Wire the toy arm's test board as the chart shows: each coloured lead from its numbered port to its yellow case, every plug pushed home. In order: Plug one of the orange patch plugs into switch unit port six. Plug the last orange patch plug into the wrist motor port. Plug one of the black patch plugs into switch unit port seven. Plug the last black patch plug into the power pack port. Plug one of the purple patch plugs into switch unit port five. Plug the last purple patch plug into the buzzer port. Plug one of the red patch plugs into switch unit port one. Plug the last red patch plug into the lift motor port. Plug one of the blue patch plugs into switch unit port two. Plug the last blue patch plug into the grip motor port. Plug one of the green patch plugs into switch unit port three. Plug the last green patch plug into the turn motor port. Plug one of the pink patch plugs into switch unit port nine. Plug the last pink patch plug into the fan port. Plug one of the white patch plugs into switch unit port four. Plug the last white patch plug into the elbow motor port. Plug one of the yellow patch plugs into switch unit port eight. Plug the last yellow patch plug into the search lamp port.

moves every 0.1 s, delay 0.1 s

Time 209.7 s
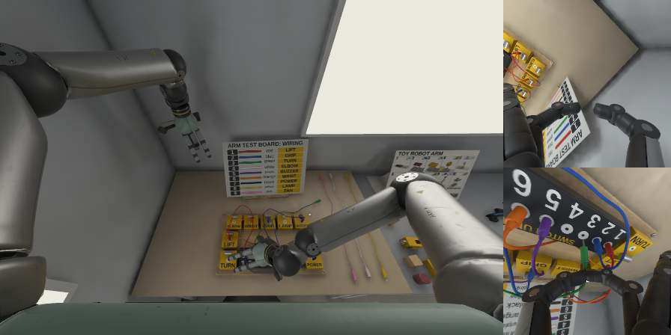C549 R500679300463584539420493440000t500491629i523603628m500504632r477603628e596588303 L438618380501600500443501582016t500518629i523397629m500484631r477397629e411527312 E500549

hold
hold
hold
R501500499
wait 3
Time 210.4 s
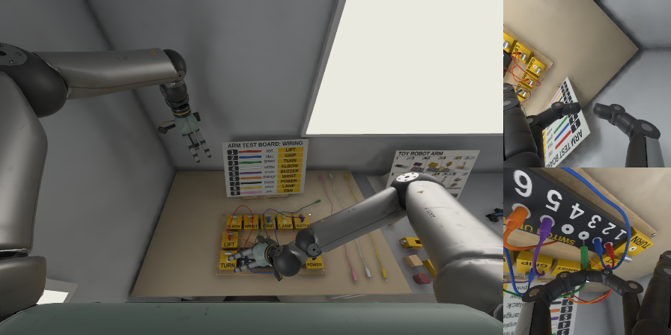C549 R500679300463584539420492440000t500491629i523604628m500504632r477603628e596587303 L438618380501600500443501582016t500518629i523397629m500484631r477397629e411527312 E500549

R501499497500499498500
R501498495500499497500
R500500496
R500503498
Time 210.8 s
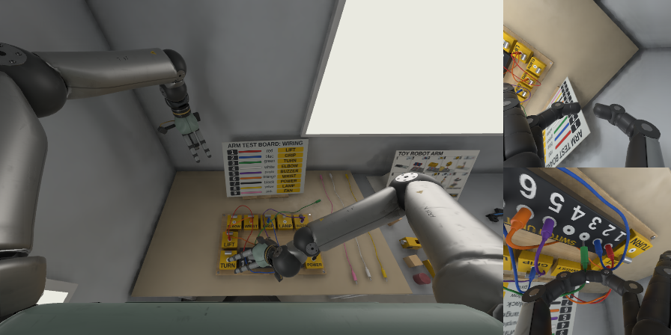C549 R500679299464585539421494439000t500491629i523604628m500504632r477604628e596588304 L438618380501600500443501582016t500518629i523397629m500484631r477397629e411527312 E500549

R499505501
R497506502
R497506504
R498506503
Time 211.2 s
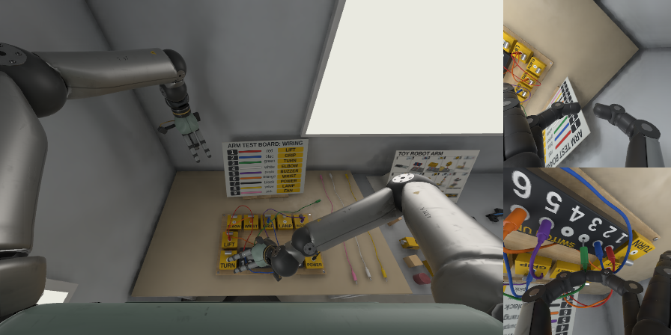C549 R499681300465585539421494439000t500491629i523604628m500504632r477604628e595589304 L438618380501600500443501582016t500518629i523397629m500484631r477397629e411527312 E500549

R500505500
R502502497
R505499494
R506498492501499500500
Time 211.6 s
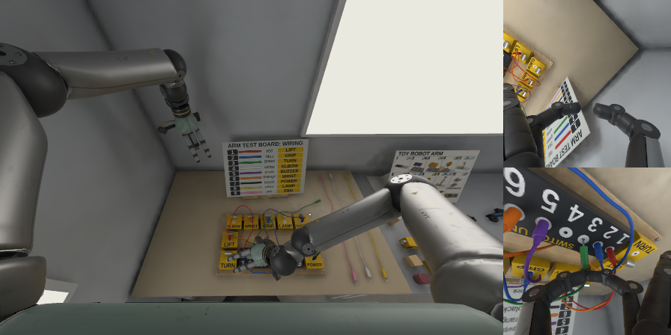C549 R499682300464585538421494439000t500491629i523604628m500504632r477604628e594590304 L438618380501600500443501582016t500518629i523397629m500484631r477397629e411527312 E500549

R506499491
R505500491501500500500e505502496
R504500493501500500500e505503495
hold
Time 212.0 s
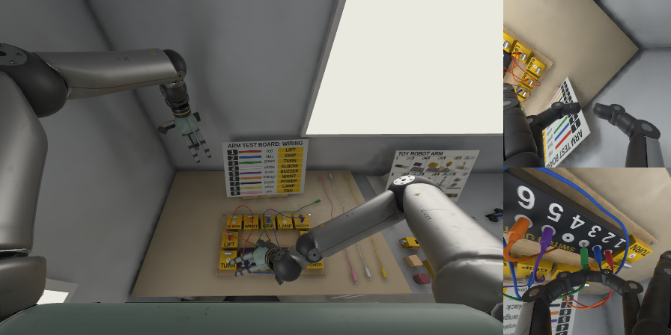C549 R501681297464585539421495439000t500491629i523604628m500504632r477604628e596590303 L438618380501600500443501582016t500518629i523397629m500484631r477397629e411527312 E500549

hold
hold
R502502495502500501500e501502499
R505503492504500502500e502504497
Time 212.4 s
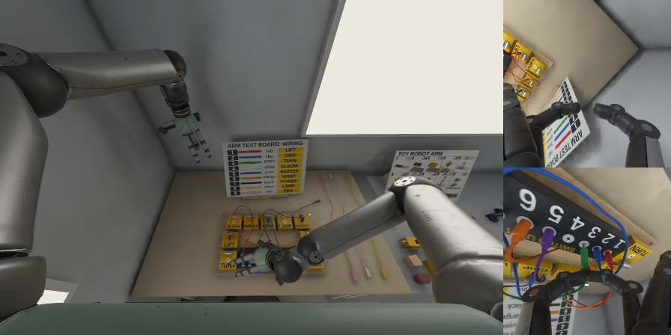C549 R501681297464584540421495439000t500491629i523604628m500504632r477604628e596590302 L438618380501600500443501582016t500518629i523397629m500484631r477397629e411527312 E500549

R506505492e503506495
R505508495e503507494
R503509497e504508493
R502509498e504509492
